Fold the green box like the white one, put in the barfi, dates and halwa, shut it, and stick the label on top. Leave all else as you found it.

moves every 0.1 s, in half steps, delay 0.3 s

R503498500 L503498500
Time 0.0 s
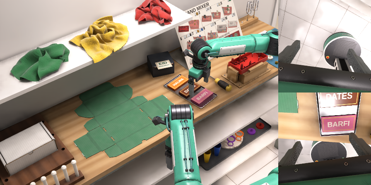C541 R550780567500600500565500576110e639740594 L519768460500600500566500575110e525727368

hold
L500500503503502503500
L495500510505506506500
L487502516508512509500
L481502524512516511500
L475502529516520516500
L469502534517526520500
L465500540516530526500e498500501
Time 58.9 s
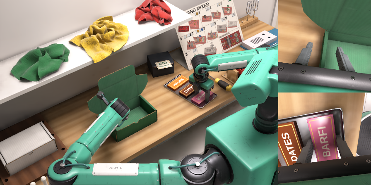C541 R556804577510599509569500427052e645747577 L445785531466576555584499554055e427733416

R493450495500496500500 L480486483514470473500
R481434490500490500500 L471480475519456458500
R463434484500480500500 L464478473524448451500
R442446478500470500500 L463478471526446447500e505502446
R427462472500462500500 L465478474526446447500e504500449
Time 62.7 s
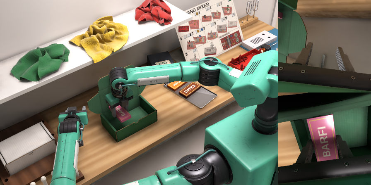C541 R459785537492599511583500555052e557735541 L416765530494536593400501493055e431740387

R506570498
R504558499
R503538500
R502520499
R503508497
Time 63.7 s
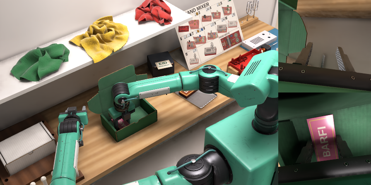C541 R460804537492599511583500555052e558745541 L416765530494536593400501493055e431740387

hold
hold
hold
R503496500500498500510
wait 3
R504488499
R504468499
R506442500
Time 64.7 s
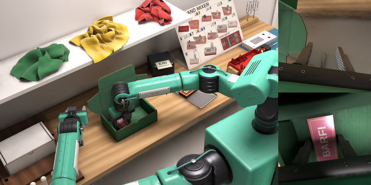C541 R460803537492599511583500556062e558745541 L416765530494536593400501493055e431740387

R510418499500502500500
R524412503500504500500
R543426514500508500500
R563450525500514500500
R578472536500520500500
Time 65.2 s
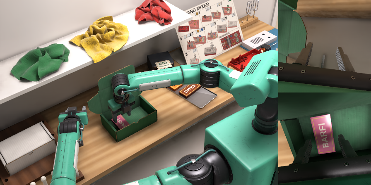C541 R463786537492599512584500554062e560736544 L416765530494536593400501493055e431740387

R587488542500524500500
R594494544499526498500e572512557
R594498544499528498500e572512552
R592502548500530500500
R591502552500534500500
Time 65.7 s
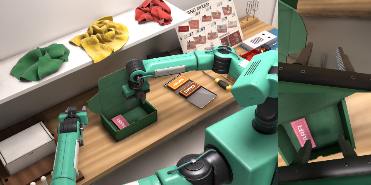C541 R485780548495599513593500536062e577733560 L416765530494536593400501493055e431740387

R588502554499540498500
R586506556499546498500
R584508560500550500500
R584510563500552500500
R583510564500552500500
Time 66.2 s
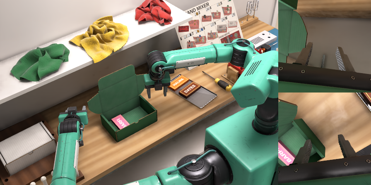C541 R508782563500599514600500499062e598734571 L416765530494536593400501493055e431741387

R581514562500552500500
R582518559500552500500
R580524558499552498500
R579528559499550498500
R568524553500544500500
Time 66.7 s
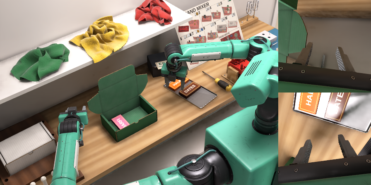C541 R530786580506599513588501452062e618737577 L416765530494536593400501493055e431741387

R552518540500532500500
R532512523500520500500
R515504508
hold
hold
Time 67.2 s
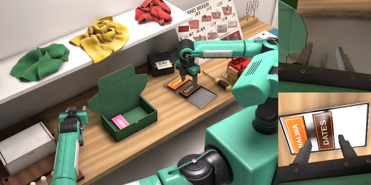C541 R543791591510599509569500428062e631740578 L416765530494536593400501493055e431741387

R502528499
R502556499
R503560500
R502542499
R503520497
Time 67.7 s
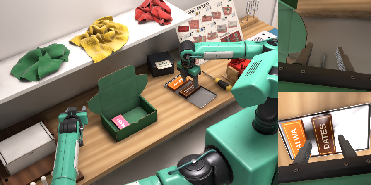C541 R543797591510599509569500427062e631743578 L416765530494536593400501493055e431741387

R503506497
hold
hold
R502498499500500500489
hold
hold
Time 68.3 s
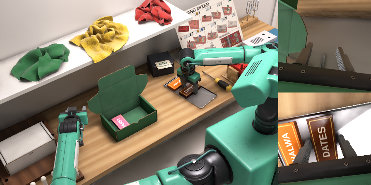C541 R543804591510599509569500427062e631746578 L416765530494536593400501493055e431741387

R503498500501500502497
R503494500
R502480499
R500460497500498500496
R491440489500492500509
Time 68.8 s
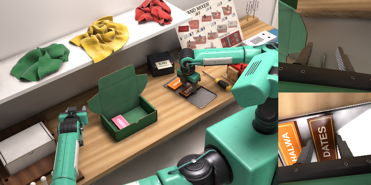C541 R543803591510599510569501427051e631746578 L416765530494536593400501493055e431741387

R480430480500486500500
R462438467500474500500
R447454456500464500500
R435466448500456500500
R430474441500452500500
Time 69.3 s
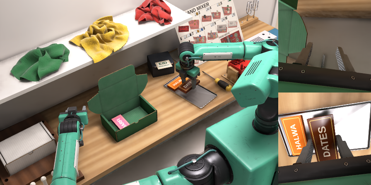C541 R538789587508599511577500436051e627739578 L416765530494536593400501493055e431741387

R427478438500450500500
R427482438500450500500
R424484438498448501500
R423488437498448501500
R424492438501450502500
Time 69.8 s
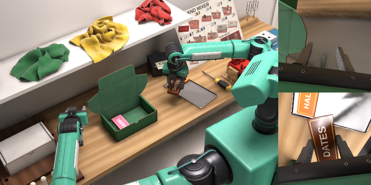C541 R519783571504599514597500475051e610735575 L416765530494536593400501493055e431741387

R423494442501450502500
R419498448500452500500
R416504453500454500500
R414510460501454502500
R416512466500458503500
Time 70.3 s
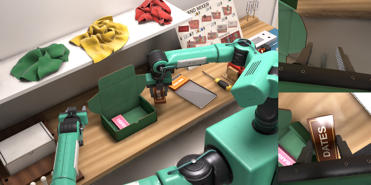C541 R499781557497599514598500519051e590734567 L416765530494536593400501493055e431741387

R431510474500468503500
R453506482501478502500
R478502492501488502500
hold
hold
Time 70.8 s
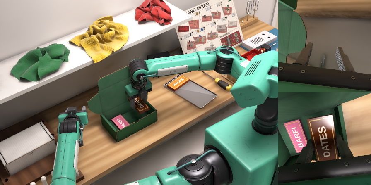C541 R477784547493599512585500553051e573735557 L416765530494536593400501493055e431741387

hold
R503520500500498500500
R503546500
R503566500502498499500
R503570500
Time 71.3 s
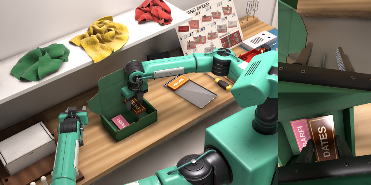C541 R475785547492599512583501556051e573736556 L416765530494536593400501493055e431741387

R504556499
R503536497
R503518497
R503508500
R503500500
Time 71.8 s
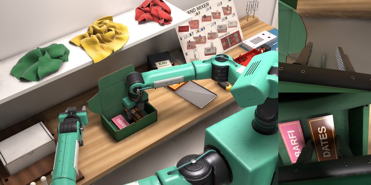C541 R475802547492599512582500557051e572744556 L416765530494536593400501493055e431741387

hold
hold
R503496500500500500511
hold
hold
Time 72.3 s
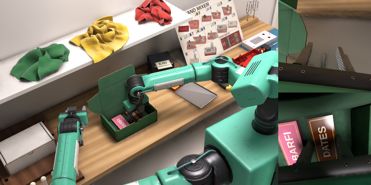C541 R475803547492599512582500557051e572745556 L416765530494536593400501493055e431741387

hold
R502488499
R502470499
R504444499
R510422499
R522414505500506500500
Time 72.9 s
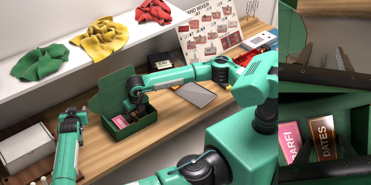C541 R475802547492599512582499557062e572743556 L416765530494536593400501493055e431741387

R540424511498514501500
R561448519498524501500
R577470526500534500500e558496538
R585488536500544500500
R587498544500550500500
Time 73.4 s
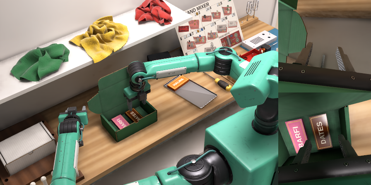C541 R483782550493599512588500548062e579733561 L416765530494536593400501493055e431741387

R584502553500552500500
R579504559499552498500
R577508563499554498500
R575510567500554500500
R571510571500552500500
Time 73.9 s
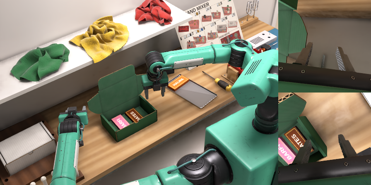C541 R503781561498599514600501510062e598734571 L416765530494536593400501493055e431740387

R562512573500548500500
R553516578500546500500
R541520583500544500500
R534522587500542500500
R532522588500540500500
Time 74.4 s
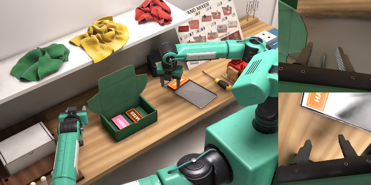C541 R521784580505599513592500462062e613737576 L416765530494536593400501493055e431740387

R528520576502534499500
R521514559503526500500
R513508534501516502500
R507502512
hold
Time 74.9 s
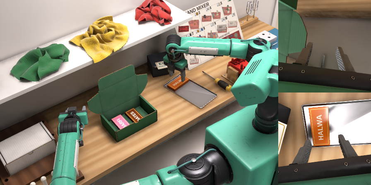C541 R529790603510599510573500431062e615739576 L416765530494536593400501493055e431740387

hold
hold
R503528497
R503558495500502500500
R503562495
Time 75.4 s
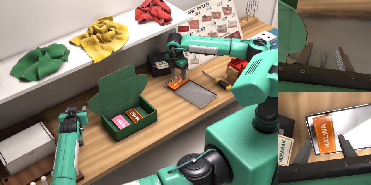C541 R530791606510599510569500428062e615739576 L416765530494536593400501493055e431740387

R503544497
R503520497
R503506497
hold
hold
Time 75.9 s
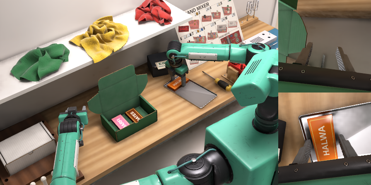C541 R530803605510599510569500427062e615745576 L416765530494536593400501493055e431740387

R503498500500500500488
hold
hold
hold
R503494497
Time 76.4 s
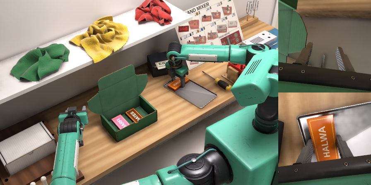C541 R530804605510599510569500427052e615745576 L416765530494536593400501493055e431740387

R505478490
R509458479500496500500
R503442461500488500500
R492434444500480500500
R476442431500468500500
R463454422500458500500
R453462414500452500500
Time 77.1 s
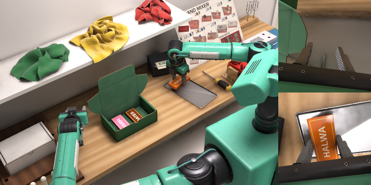C541 R530793597509599511575500433052e617740576 L416765530494536593400501493055e431740387

R449466412500448500500
R445470416500446500500
R437476419500446500500
R430484423500444500500
R426488424500444500500
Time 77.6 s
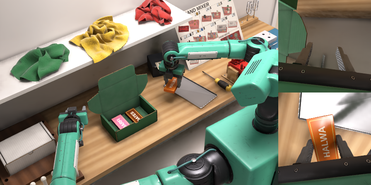C541 R517783575504599514596500473052e608735574 L416765530494536593400501493055e431740387

R422494429500446500500
R417498436498450501500
R413502443498456501500
R409506451500462500500
R406510456500464500500
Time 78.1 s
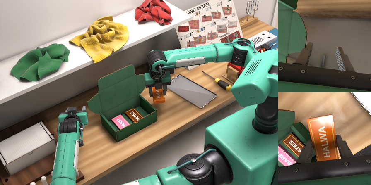C541 R498781557497599515598500519052e589733567 L416765530494536593400501493055e431740387

R408510460500468500500
R426508465501474502500
R448504476501482502500
R475500489501490502500
hold
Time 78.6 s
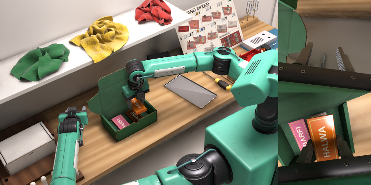C541 R471784543493599512585499553052e568734552 L416765530494536593400501493055e431740387

R504498502
hold
hold
hold
R506526498498502501500
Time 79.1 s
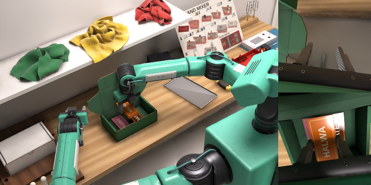C541 R467784542492599512582499557052e565734549 L416765530494536593400501493055e431740387

R507556499
R506568500
R504560499
R503540497
R503518497
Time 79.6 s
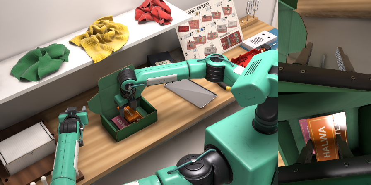C541 R468794542492599511583500556052e565739550 L416765530494536593400501493055e431740387

hold
hold
hold
R503498500500500500506
hold
hold
